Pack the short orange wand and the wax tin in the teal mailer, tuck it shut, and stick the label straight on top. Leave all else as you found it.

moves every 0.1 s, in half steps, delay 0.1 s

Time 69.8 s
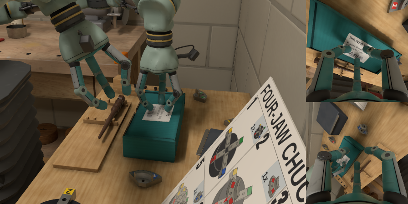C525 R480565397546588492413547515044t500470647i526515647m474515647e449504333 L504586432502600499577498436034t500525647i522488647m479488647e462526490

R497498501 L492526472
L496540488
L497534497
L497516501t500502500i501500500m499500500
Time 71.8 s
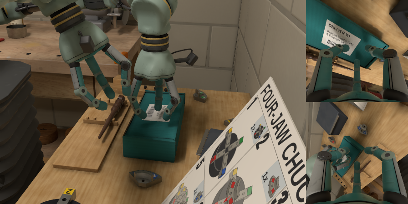C525 R480566397546588492413547515044t500470647i526515647m474515647e449504333 L502584420503600499576497435046t500531647i527485647m474485647e462525481

L487432603485538487500
L488436608484540486500
L488446593487536489500m500501500
L489458572490528492500
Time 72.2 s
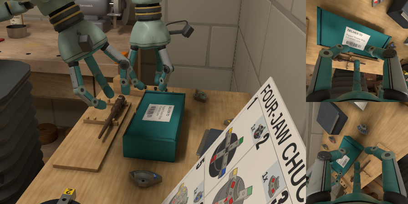C525 R479565397547588492413547515044t500470647i526515647m474515647e449504333 L500572435509599490561486422044t500530647i526485646m474484646e459519501

L493474542493518496500
L496488520497508497500
hold
hold
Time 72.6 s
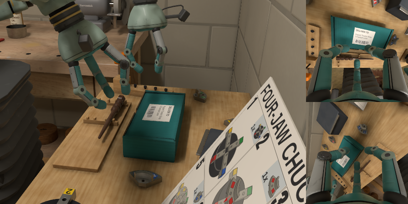C525 R479565398547588492413547515044t500470647i526515647m474515647e449504333 L499566444512598483550480416044t500530647i526485646m474485646e455518513

hold
hold
hold
hold
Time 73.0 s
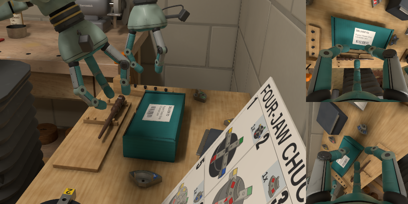C525 R480565397547588492413547515044t500470647i526515647m474515647e449504333 L499567444512598484550480416044t500530647i526485646m474485646e455518513

hold
hold
hold
hold
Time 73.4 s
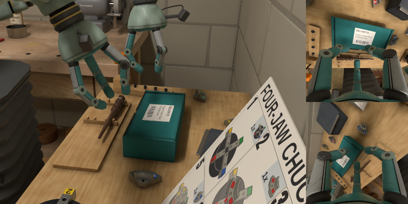C525 R479565397547588492413547515044t500470647i526515647m474515647e449504333 L499567444512598484550480416044t500530647i526485646m474485646e455518513

done
